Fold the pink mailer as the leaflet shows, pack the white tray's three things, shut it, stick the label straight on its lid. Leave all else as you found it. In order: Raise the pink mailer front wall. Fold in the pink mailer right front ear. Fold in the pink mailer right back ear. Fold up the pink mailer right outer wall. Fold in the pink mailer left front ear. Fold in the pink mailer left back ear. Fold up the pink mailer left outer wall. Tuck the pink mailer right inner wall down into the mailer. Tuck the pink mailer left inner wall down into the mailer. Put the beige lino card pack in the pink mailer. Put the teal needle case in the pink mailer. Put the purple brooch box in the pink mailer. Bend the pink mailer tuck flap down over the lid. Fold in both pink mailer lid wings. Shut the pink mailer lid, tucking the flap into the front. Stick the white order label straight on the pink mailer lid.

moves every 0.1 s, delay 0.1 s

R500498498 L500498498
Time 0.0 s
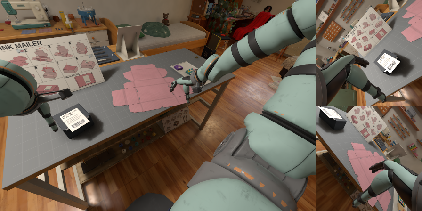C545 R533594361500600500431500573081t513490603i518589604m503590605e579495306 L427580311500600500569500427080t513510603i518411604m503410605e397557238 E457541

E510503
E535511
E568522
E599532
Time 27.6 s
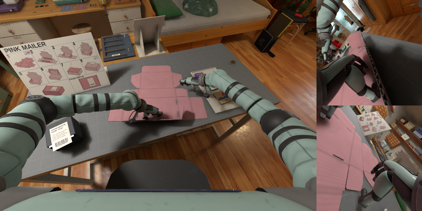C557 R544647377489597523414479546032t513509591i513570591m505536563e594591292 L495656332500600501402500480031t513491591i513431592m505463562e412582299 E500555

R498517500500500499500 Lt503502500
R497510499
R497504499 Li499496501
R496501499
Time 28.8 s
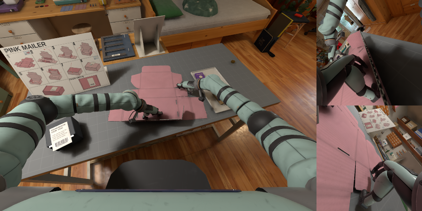C557 R541654378490597524414480546033t511508592i513570591m505536563e588594293 L495656333500600501402500479031t513491591i513431591m505463562e412582299 E500555

R504506500t503502499
R503510500
R496505500t500501500
R493499500500500501500t499499500
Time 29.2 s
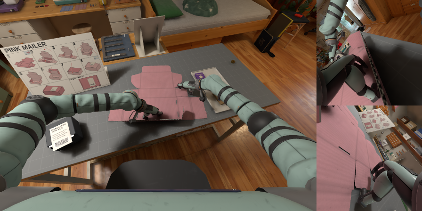C557 R542655378490597524414480546031t514509591i513570591m505536563e587594293 L495656333500600501402500479031t513491591i513431592m505463562e412583300 E500555

R495495500500500502500t499500500
R496490500499500505500 Lt502503501
R496486500499500507500
R495482500498500509500 Lt501503501i499494501
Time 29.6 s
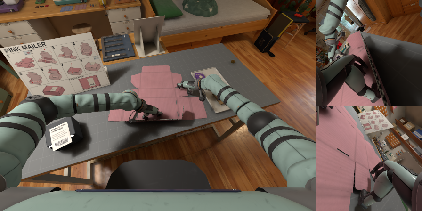C557 R541653378487596523414477546033t512507592i513570591m505536563e587595293 L495656333500600501402500479032t513491591i513431592m505463562e412582300 E500555

R493479500496500512500t502503499
R488477501494500510500
R481478500493499504500t503503499 Lt501502501
R474482500495499499500 Li500496502
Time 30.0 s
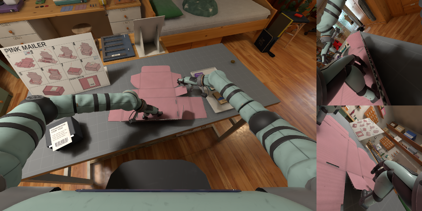C557 R537643378473595516418468548032t511508591i513570591m505536563e588592295 L494656333499600501402499479033t512492591i512429591m505463562e412583300 E500555

R469488500497500495500e495487512 Li500497502
R467495499498500493500t503501500 Lt501501501
R466503499499500492500 Lt501501501
R467511500500500492500 Lt500501501i500498502
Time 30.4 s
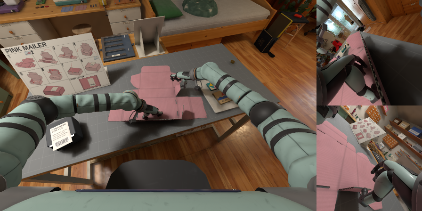C556 R526638378481597512416477549029t513512590i513570591m505536563e585586301 L495656333500600501402500479033t511491591i512428592m505463562e412583300 E500555

R471516499501500492500t501497501
R474518500501500492500t500496501 Li500500501
R477518499501500491500t500497500
R480520499501500491500 Li500501501
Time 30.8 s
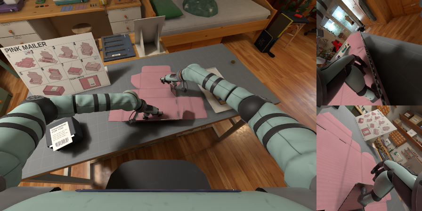C557 R514645377494599512413489548031t514509591i513570591m505536563e574586304 L495656332500600501402500479033t512491591i513428592m505463562e412583300 E500555

R484523499500500491500t499499500
R490519500500500493500 Lt499502501
Rt499500500 Li500502501
R500501500t499500500
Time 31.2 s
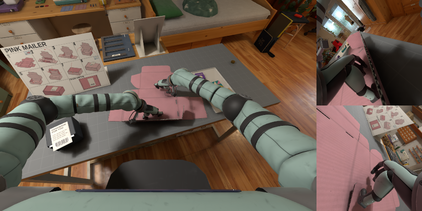C557 R509653377505599513412498548032t514508591i513570591m505536563e565587305 L495656333500600501402500479033t511491591i512428592m505463562e413583300 E500555

Li501503501
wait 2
Li501503501
R500500500t499501500 Li501504501
R500501501
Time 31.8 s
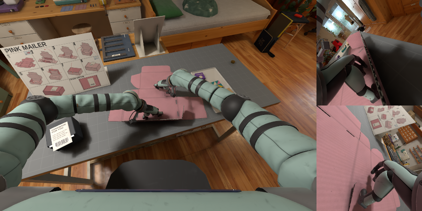C557 R509653377505599513412498548032t513508591i513570591m505536563e565587305 L495656333500600501402500479033t511492591i513428592m505463562e412583300 E500555

hold
Lt499501501i501504501
R500499500 Lt498500501
R500497500 Li501504501
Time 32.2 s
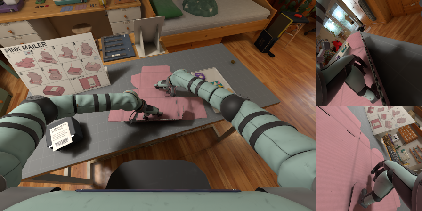C557 R509654377505599513412498548031t512509591i513570591m505536563e565587305 L495656333500600501402500479033t511492591i513429592m505463562e412583300 E500555

R502486500t501500500
R505472500501500501500 Li501505501
R509460500502500502500
R512454499501500503500
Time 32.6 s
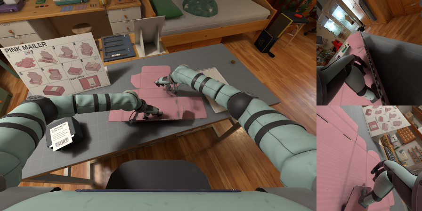C557 R511642377504599515413496548032t513509591i513570591m505536563e574583306 L495656333500600501402500479032t511491591i513430592m505463562e413583300 E500555

R517459497501499503500e533483501
R522468494501499503500
R531480491501500503500 Li500504501
R541489487501500503500
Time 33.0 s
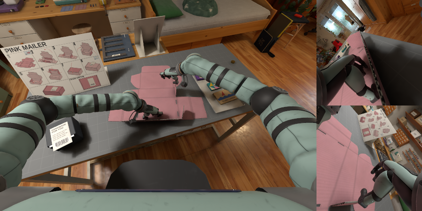C557 R519629375500599517413492548032t513509591i513570591m505536563e585578305 L495656333500600501402500479032t511491591i513430592m505463562e412583300 E500555

R550494483502499504500
R556499480502499504500
R554506479502499504500
R548512479502499503500 Lt498500501
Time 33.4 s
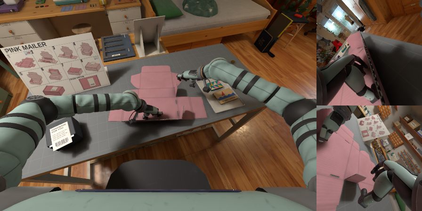C557 R541627367495598521413485547032t513509591i513570591m505536563e605578294 L495656333500600501402500479032t511492591i513431592m505463562e412583300 E500555

R542520477501500503500
R538529475501500503500 Li501503500
R533537475 Lt499499501
R526540478
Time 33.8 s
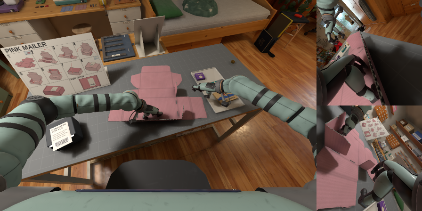C557 R561640355490597524413480546032t513509591i513570591m505536563e619583275 L495656333500600501402500479031t511491591i513432591m505463562e412583300 E500555

R516536486500500500500
R507529494 Lt499500502i500501501
R501520498
R498512500 Li500500501
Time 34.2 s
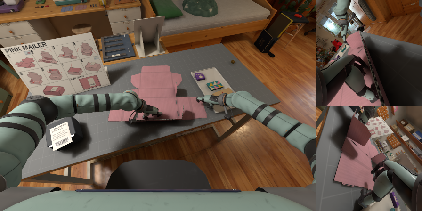C557 R565654351490597524414479546032t513509591i513570591m505536563e617591270 L495656333499600501402499479030t511491591i513432591m505463562e412583300 E500555

R498506501
R497502501
R495501500 Li500499501
R492501501
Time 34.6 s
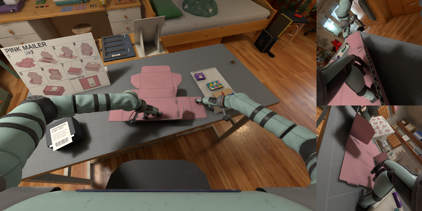C556 R565655351490597524413480546031t512509591i513570591m505536563e616591270 L495656333499600501402500479030t511491591i513432591m505463562e412583300 E500555

R491501501
R491500501 Li499498502
R494497500
R495494500
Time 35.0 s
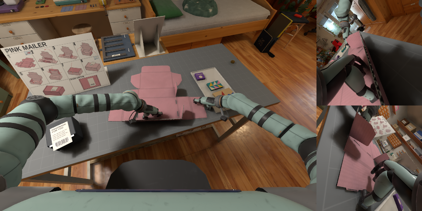C556 R562655351491597524413480546033t511508592i513570591m505536563e616591271 L494656333499600501402500479031t510491591i513432591m505463562e412583300 E500555

R496491501t503501499 Li499497502
R497491501t504502499
R502500501 Li499496502
R506509501
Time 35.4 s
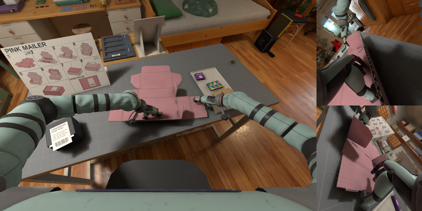C557 R563653351490597524413480546032t512508591i513570591m505536563e616590271 L494656333500600501402500479030t510491591i513432591m505463562e412583300 E500555

R500508500500500500500t503502499 Li499496502
R493503501t500501500 Lt499501502i499496502
R493497501500500503500t499500500 Li499495502
R495494501500500506500t499500500
